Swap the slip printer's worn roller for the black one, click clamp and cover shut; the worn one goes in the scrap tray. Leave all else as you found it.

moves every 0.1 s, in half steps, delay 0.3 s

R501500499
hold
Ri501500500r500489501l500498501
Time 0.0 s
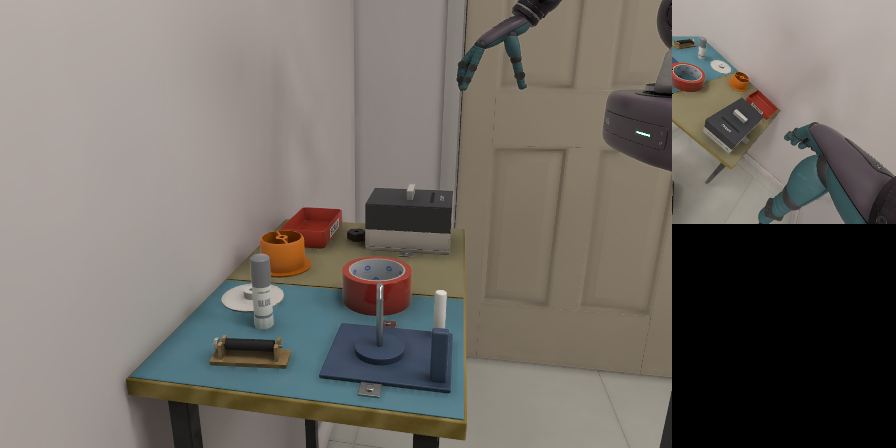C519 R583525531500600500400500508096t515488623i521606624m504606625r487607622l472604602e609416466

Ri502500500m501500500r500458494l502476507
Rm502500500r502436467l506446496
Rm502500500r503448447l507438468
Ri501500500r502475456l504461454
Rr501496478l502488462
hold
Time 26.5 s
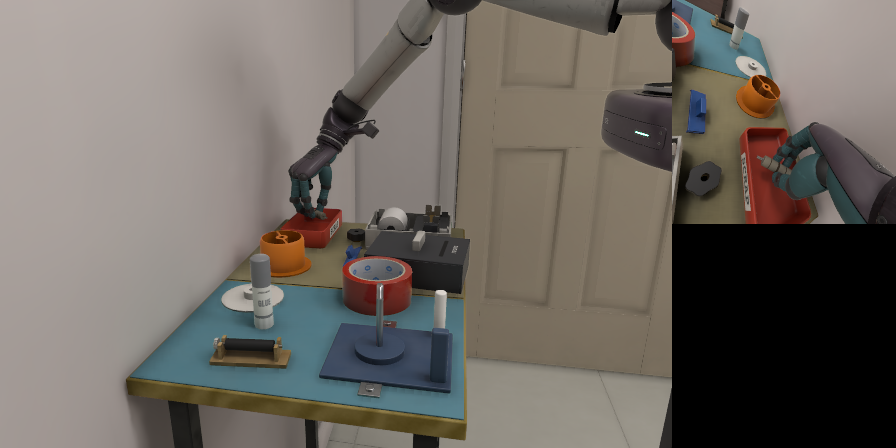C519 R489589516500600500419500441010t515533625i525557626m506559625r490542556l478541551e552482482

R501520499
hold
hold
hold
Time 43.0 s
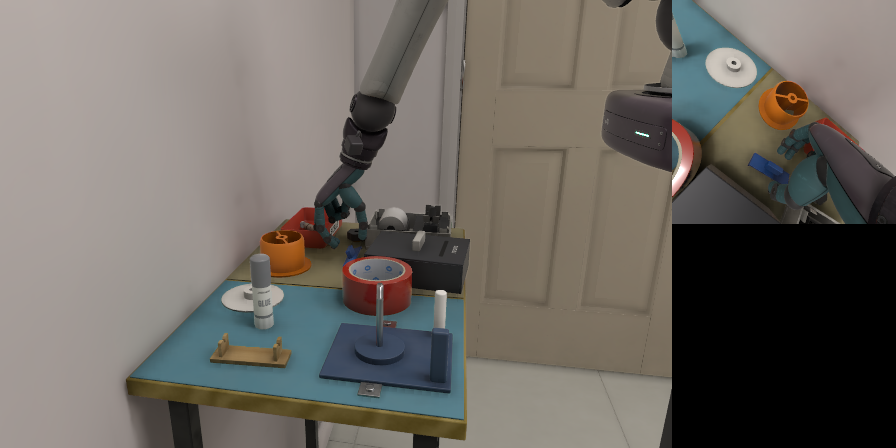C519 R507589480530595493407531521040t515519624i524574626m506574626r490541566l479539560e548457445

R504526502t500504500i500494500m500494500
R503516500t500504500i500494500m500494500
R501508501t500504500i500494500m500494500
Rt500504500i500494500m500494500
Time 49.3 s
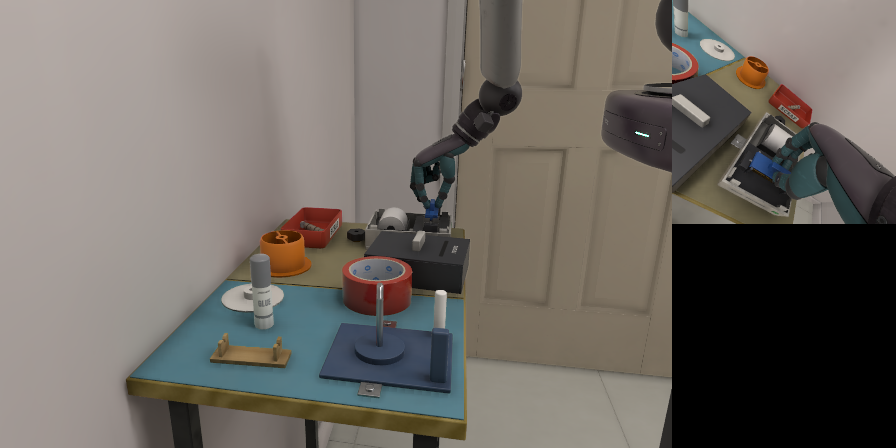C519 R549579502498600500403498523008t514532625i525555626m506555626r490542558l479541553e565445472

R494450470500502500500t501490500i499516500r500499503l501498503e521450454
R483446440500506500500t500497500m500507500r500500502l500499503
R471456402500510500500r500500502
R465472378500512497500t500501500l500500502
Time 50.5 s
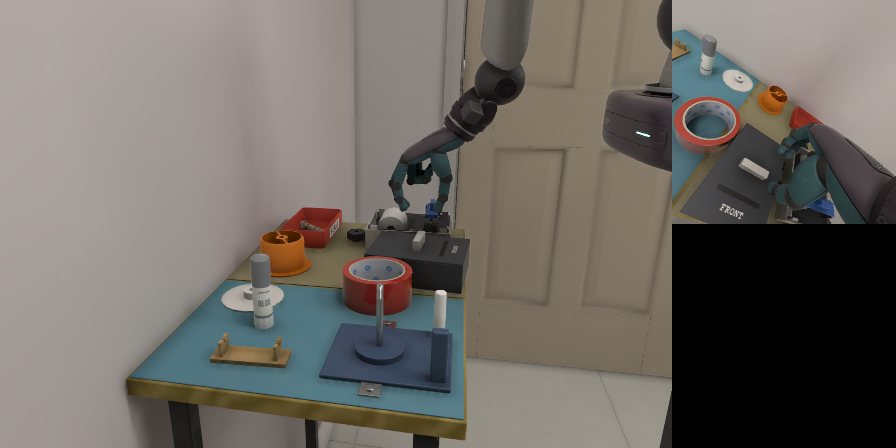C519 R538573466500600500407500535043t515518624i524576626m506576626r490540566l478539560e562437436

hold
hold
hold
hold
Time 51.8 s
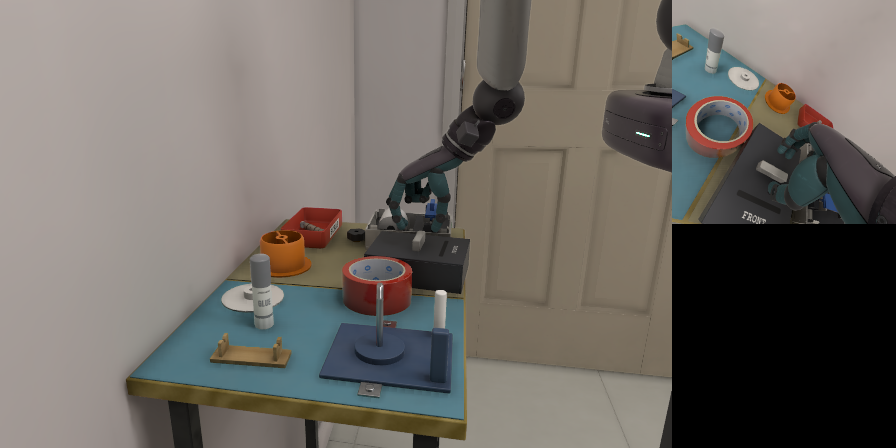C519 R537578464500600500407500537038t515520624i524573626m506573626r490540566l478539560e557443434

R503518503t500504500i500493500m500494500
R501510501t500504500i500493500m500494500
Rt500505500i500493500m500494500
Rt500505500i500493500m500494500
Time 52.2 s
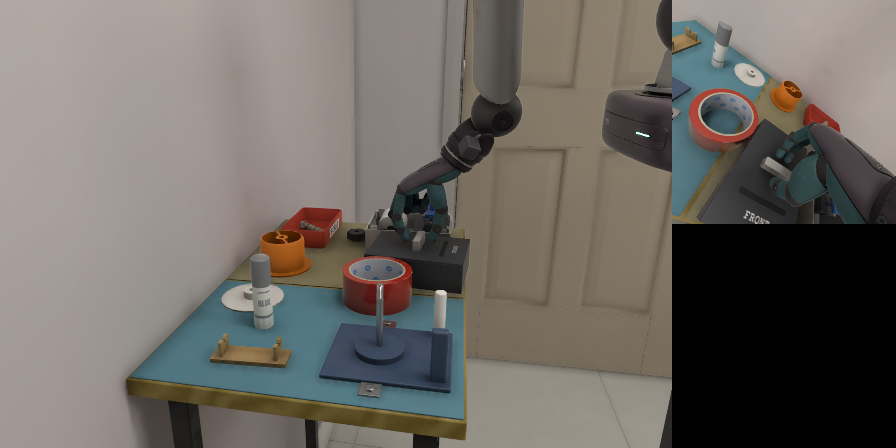C519 R537583464500600500405500532027t515525624i524566626m506567626r490540566l478539560e554447435

Rt500505500i500493500m500494500
Rt500505500i500493499m500494499
Rt499500500i500498499m500494500
Rt500505499i499495499m500498499
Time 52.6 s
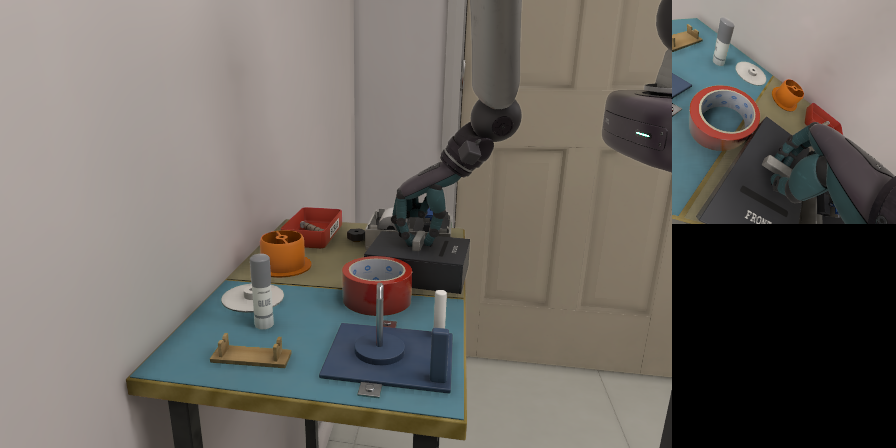C519 R537584464500600500405500532012t515531625i524557626m506559626r490540566l478539560e553449436

Rt501514495i498492497m500496497r500500498l501501498
Rt502522493i497489496m499493495r500500497
Rt502523492i497488495m499491495l501500497
R501496501r500500497l501500497
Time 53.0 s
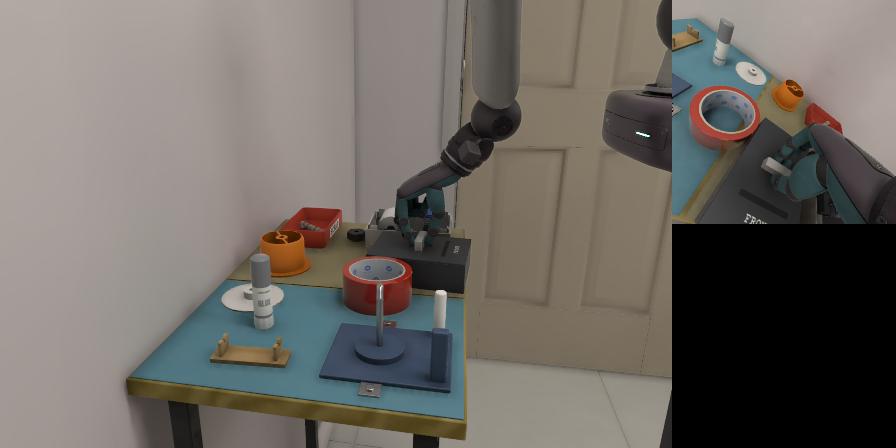C519 R537584464500600500405500532010t515530625i524555626m506555626r490540566l478539560e553449436

R501482501r500500497
R503462500l500500498
R503432500r499500497l500500498
R501402501500498500500
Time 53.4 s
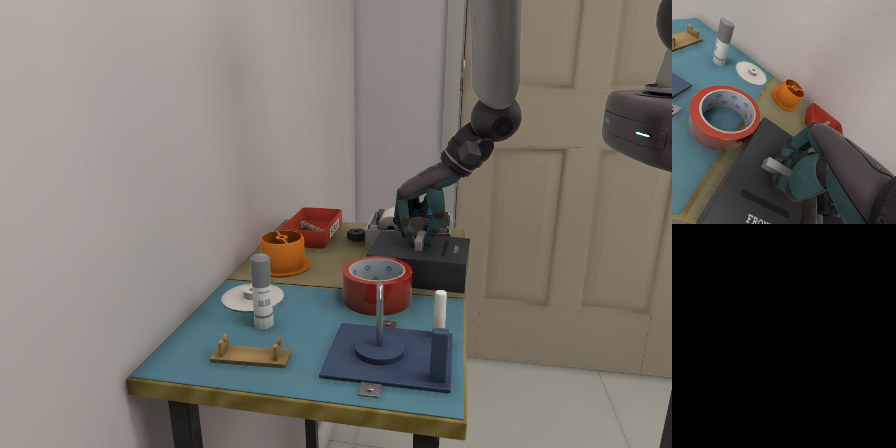C519 R537584464500600500405500532008t515532624i524554626m506555625r491540562l479539556e553449436

R502380511500496500500r500500497l500501498
R503370527500494500500
R504384558500492500500
R503408592500492500500r500501498l500501498
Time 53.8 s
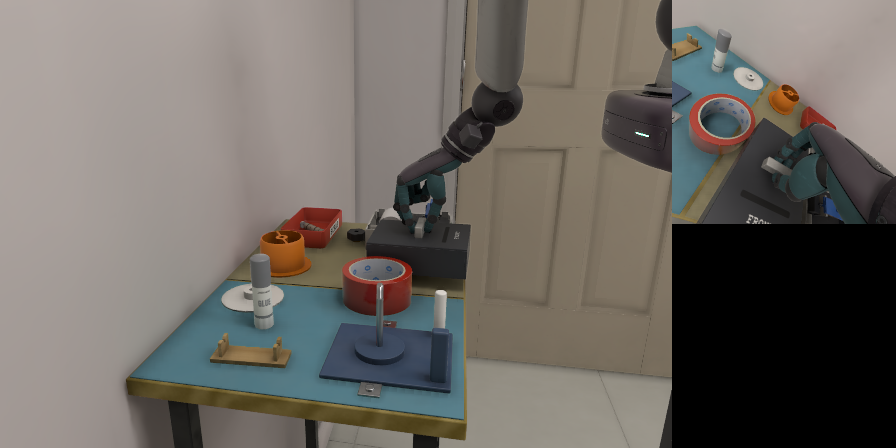C519 R537574464500600500405500532008t515532624i524554626m506555625r490540559l479539554e564435436

R504442623500492500500e573464596
R504470642500494500500
R507494648500494500500t503522493r499501499l500501499
R506514643500492500500
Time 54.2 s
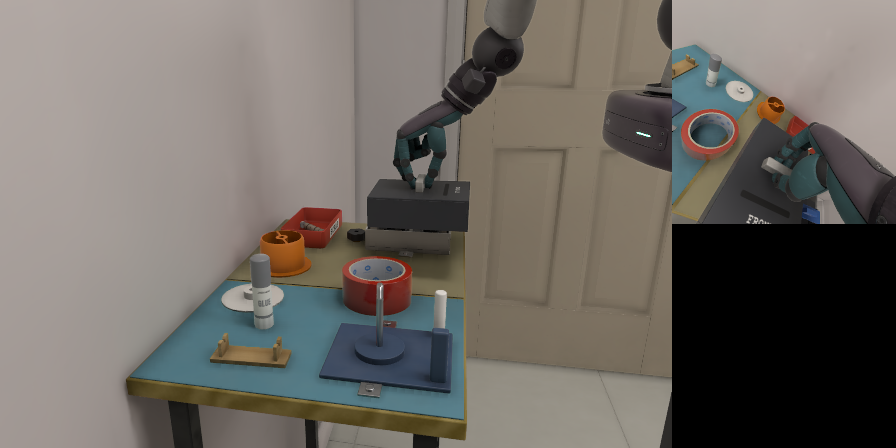C519 R537558471500600500404500528008t515532624i524554626m506555625r491540558l479540552e579423443

R505540619500492500500
R506562589r500502500
R504568555500496500500
R503560527
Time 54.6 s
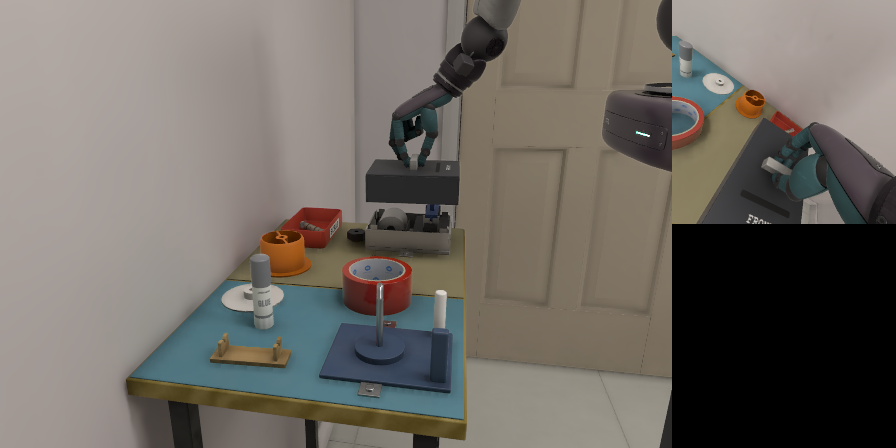C519 R537556495500600500403500524008t515532625i524554626m506555625r490542556l478542551e583425463

R504538510
R504520502
hold
hold
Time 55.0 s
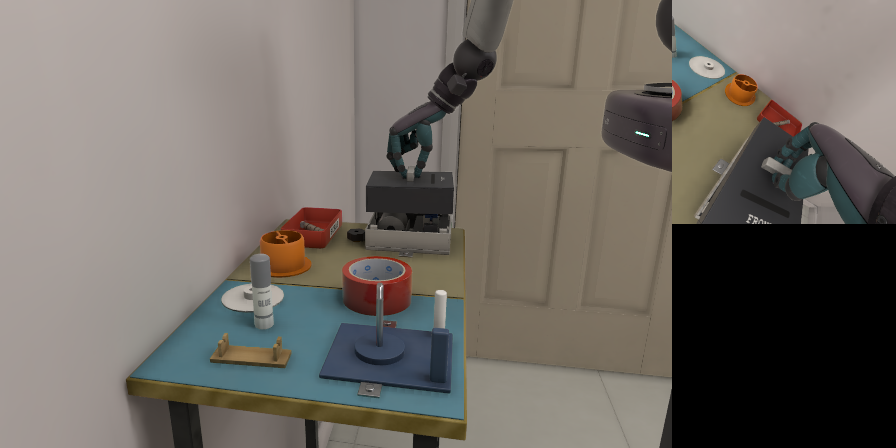C519 R537566505500600500402501522008t515532625i524554626m506555625r490543556l478542550e576434471

hold
hold
hold
Rt504522492m500491496
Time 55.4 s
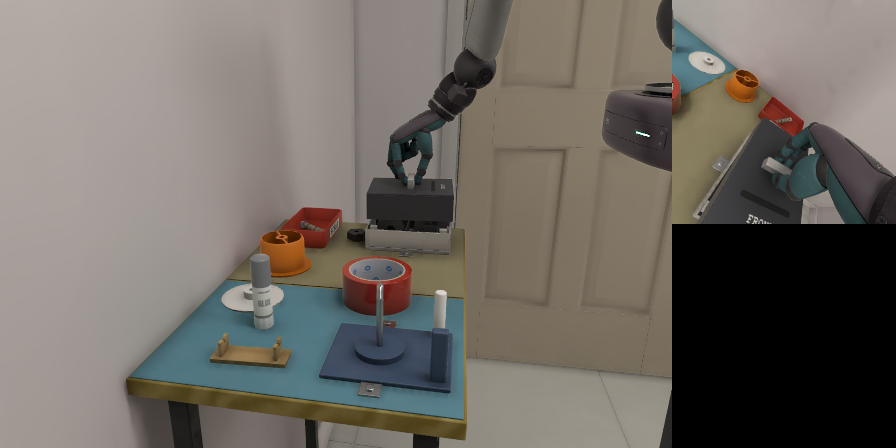C519 R538568505500600500402500522008t515532625i524554626m506555625r490543556l478542550e575434471

R502498496
hold
hold
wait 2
R503502500500504503500
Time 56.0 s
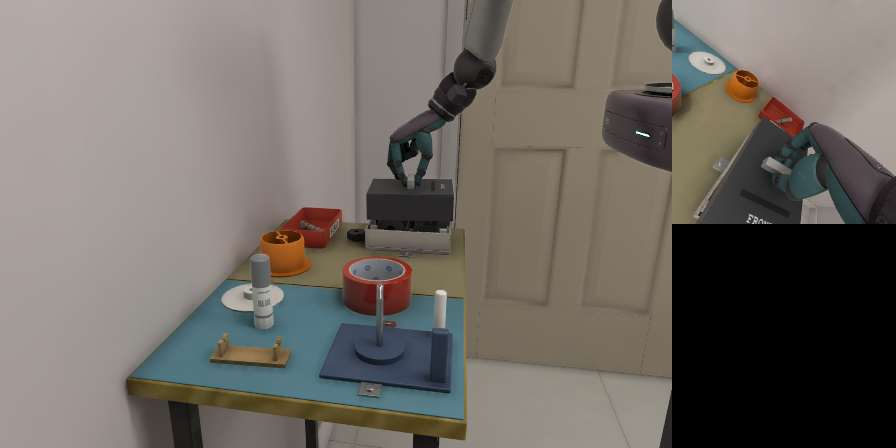C519 R538568504500600500402500522008t515532625i524554626m507556626r490543556l478542550e575434471

R503508500500508503500
R506516500500510503500
R503520500
R503522500
R503524500
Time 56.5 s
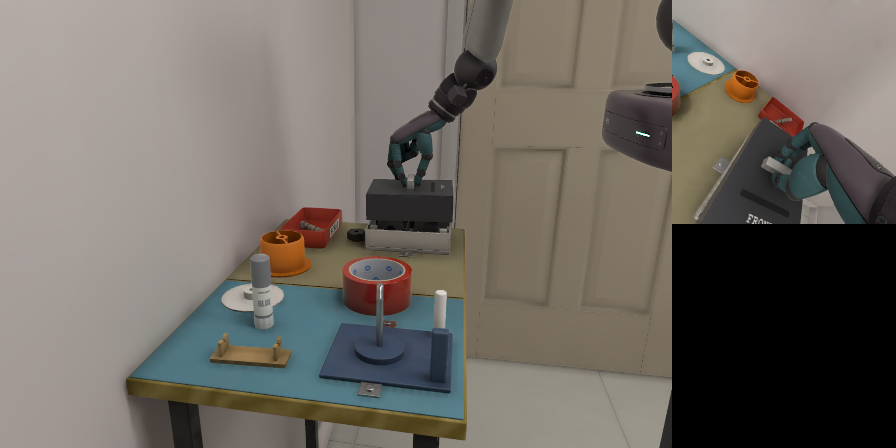C519 R538569504499600500403499524008t515532625i524554626m507556626r490543556l478542550e574435471

R503526500
R503528500
R501528499
R504532499
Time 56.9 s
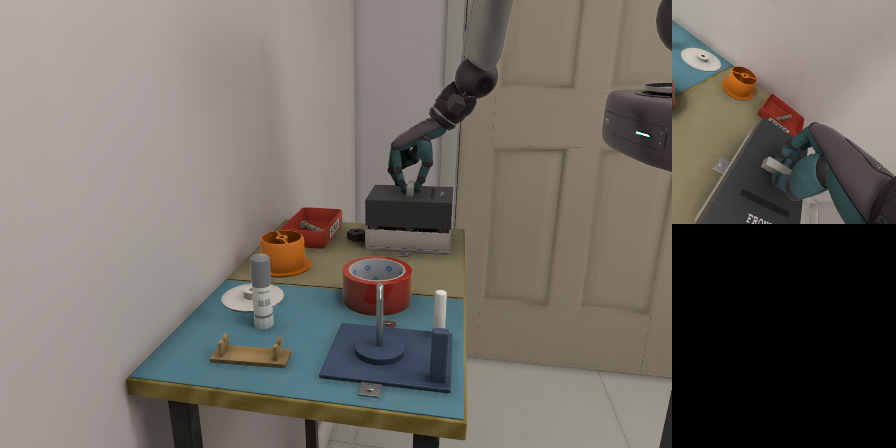C519 R538572505499600500404499527008t515532625i524554626m507556626r490543556l478542550e571439472

R503534497t502521492m499490495
hold
R504514499
R504496499
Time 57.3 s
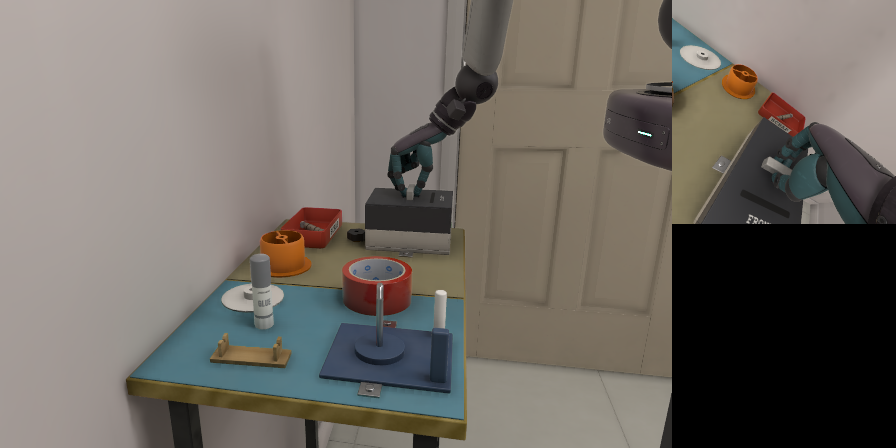C519 R538574505498600500404498527007t515532624i524554626m507555625r490543556l478542550e570440473

R504492499
hold
hold
hold
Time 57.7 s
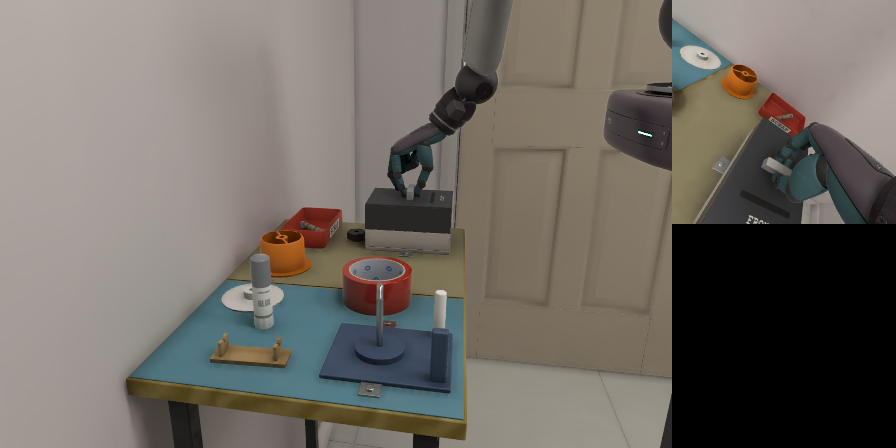C519 R538574505499600500404499527008t515531624i524554626m507555625r490543556l478542550e571439472

hold
Rt501511497i499494498m499495498
R503492497t500499500i500499500m500499500
R503488497t500498500i500502500m500502500
R503484497t500496500i500504500m500504500
R501476499t500490500i500516500m500512499r500499502l500499501
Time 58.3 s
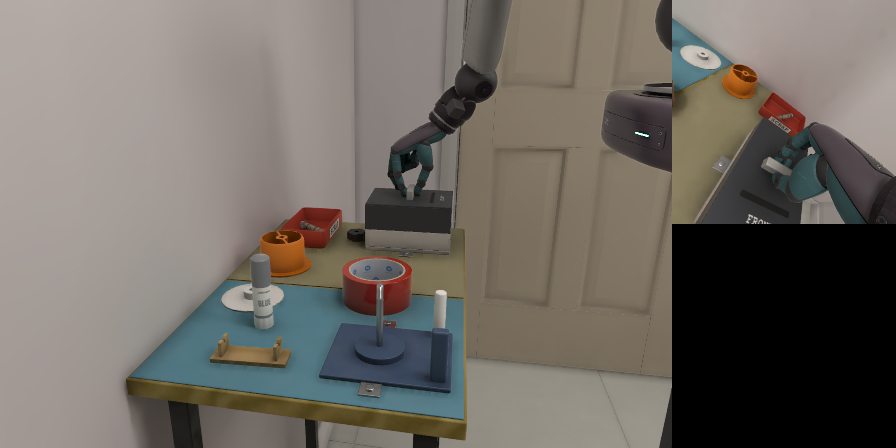C519 R538573505499600500404499527008t515532624i524554626m507555625r490543556l478542550e571439472

R503466500500498500500t500480500i499528499m499521499r500498506l501498505
R503446500t500487500i499520499m499520500r500499504l500499504
R504426499500496500500m499512500r500497504l501498504
R514406495499494499500r500498504l500499504
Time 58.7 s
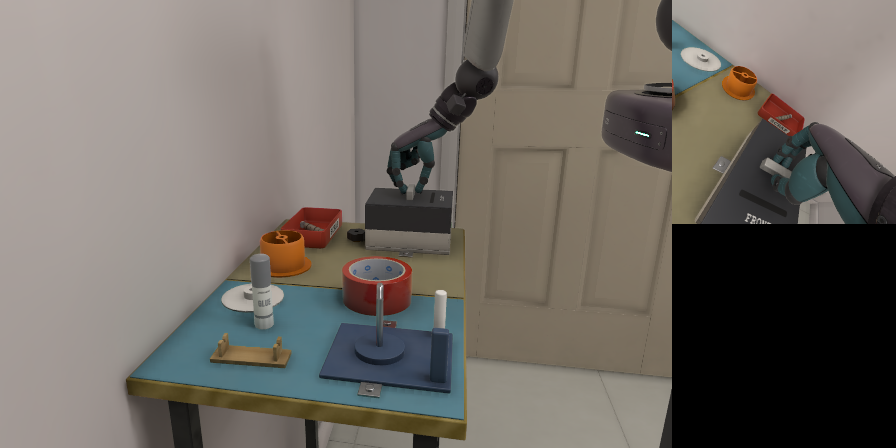C519 R538571504499600500404499527024t515524624i525564627m507563625r490543557l478541551e573436471

R524394494r500499504l501499504e586426455
R534396493500494497500r500501503
R539408492i500499500r500500502
R534428493l500500501
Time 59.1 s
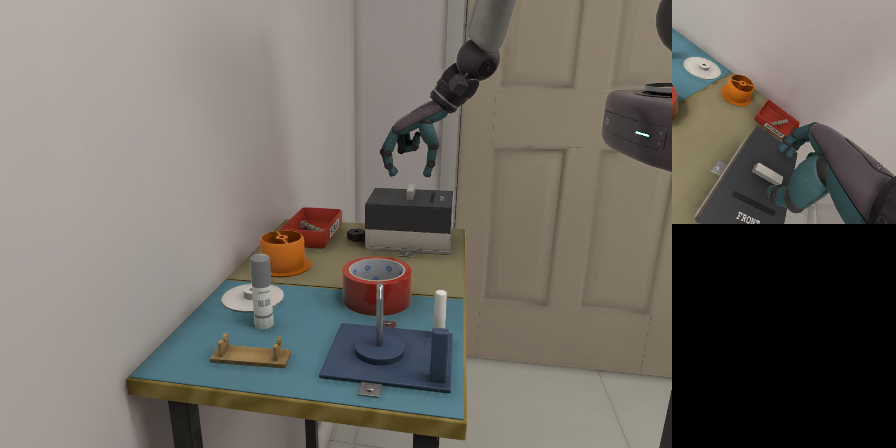C519 R539559504499600500403499524051t515514624i524580626m506579625r490540563l478539557e584426467

R527448494500498500500
R519470497
hold
hold
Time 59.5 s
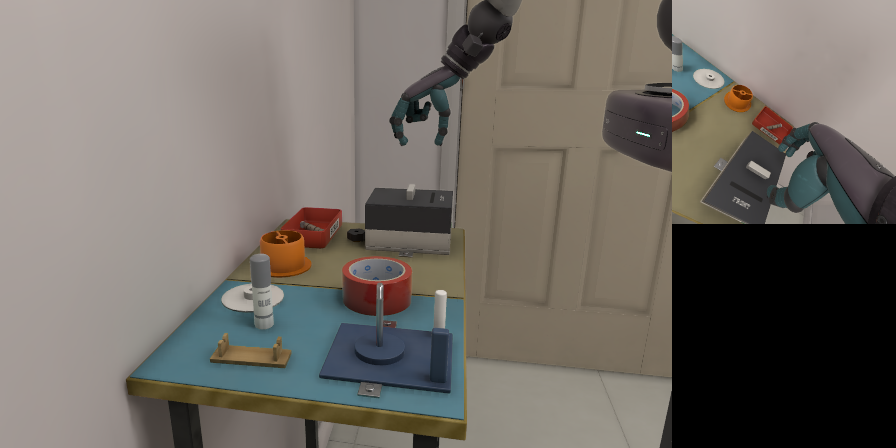C519 R544545503500600500403500522050t515514624i524579626m506579625r490540566l479539559e594418460

hold
hold
hold
hold
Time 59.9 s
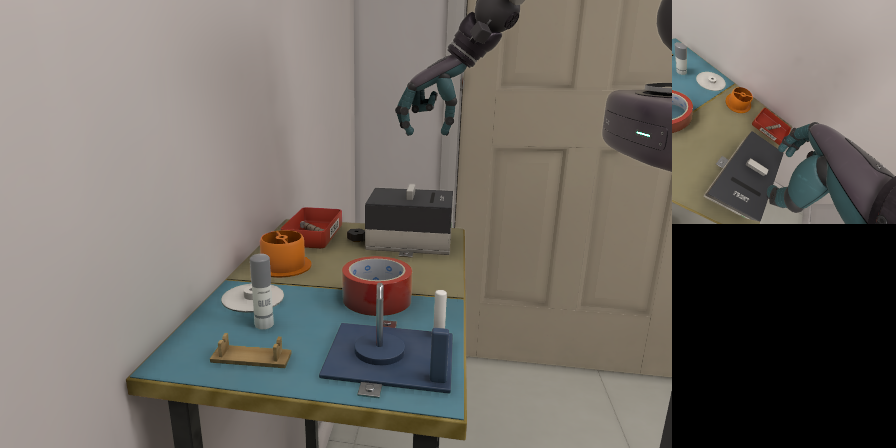C519 R545543503500600500402500522050t515514624i524579626m506579625r490540566l479539559e596417458

hold
hold
hold
hold
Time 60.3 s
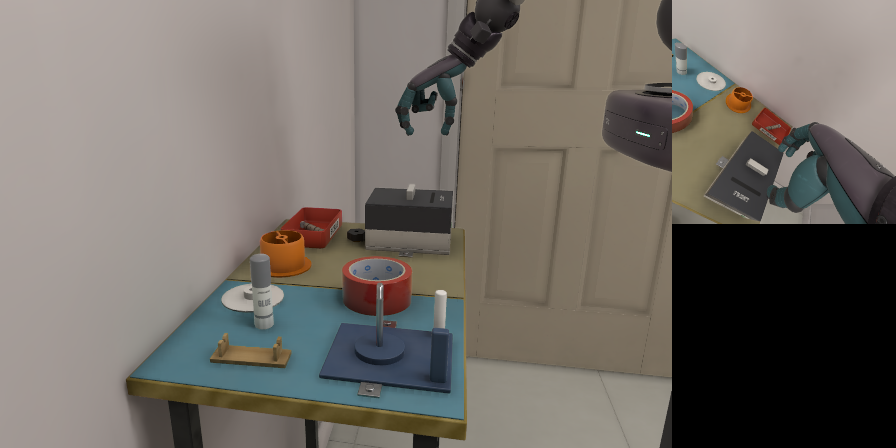C519 R545543503500600500402500522050t515514624i524579626m506579625r490540566l479539559e596417458

hold
hold
hold
hold
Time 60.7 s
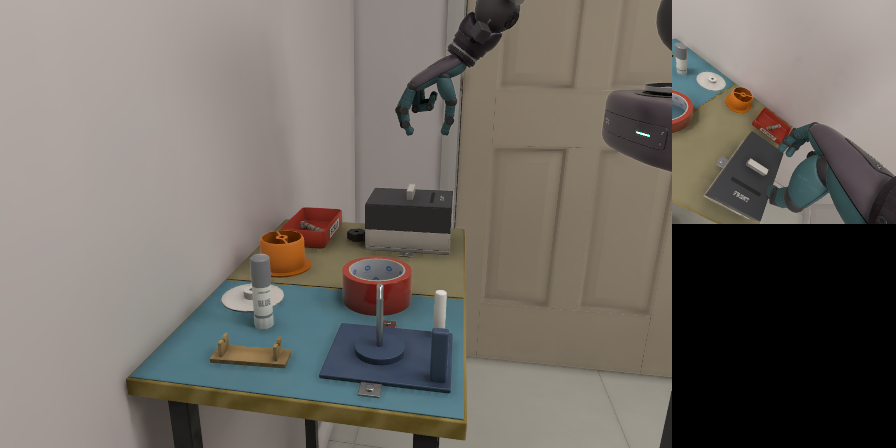C519 R545543503500600500402500522050t515514624i524579626m506579625r490540566l479539559e596417458

done
